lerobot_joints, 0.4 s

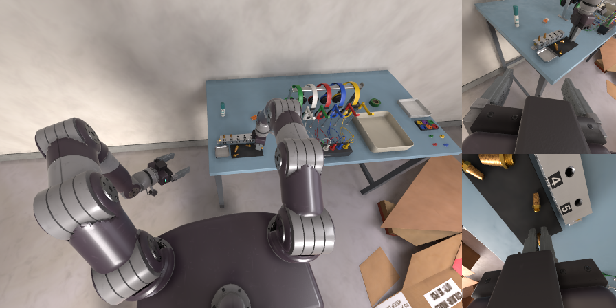R joints 9 66 20 59 1 35 -77, 547 -265 24, 1 0 -100, 92 -38 0, 9. L joints 22 41 39 105 -70 -65 -7, 444 137 149, 56 -69 -45, -79 -62 -3, 94. Torso joints 786. Camera 12 -12 848, 53 -10 -84, -18 -98 0
{"right_j1.pos": 9.0, "right_j2.pos": 66.1, "right_j3.pos": 19.6, "right_j4.pos": 59.4, "right_j5.pos": 0.5, "right_j6.pos": 34.6, "right_j7.pos": -76.8, "right_grip.pos": 10, "left_j1.pos": 21.9, "left_j2.pos": 40.6, "left_j3.pos": 39.5, "left_j4.pos": 105.0, "left_j5.pos": -70.5, "left_j6.pos": -65.0, "left_j7.pos": -7.3, "left_grip.pos": 100, "t1.pos": 785.7}

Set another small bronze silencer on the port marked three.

{"right_j1.pos": 9.1, "right_j2.pos": 64.7, "right_j3.pos": 21.0, "right_j4.pos": 61.1, "right_j5.pos": 0.2, "right_j6.pos": 32.6, "right_j7.pos": -114.4, "right_grip.pos": 7, "left_j1.pos": 21.9, "left_j2.pos": 40.6, "left_j3.pos": 39.5, "left_j4.pos": 105.0, "left_j5.pos": -70.5, "left_j6.pos": -65.0, "left_j7.pos": -7.3, "left_grip.pos": 100, "t1.pos": 785.7}
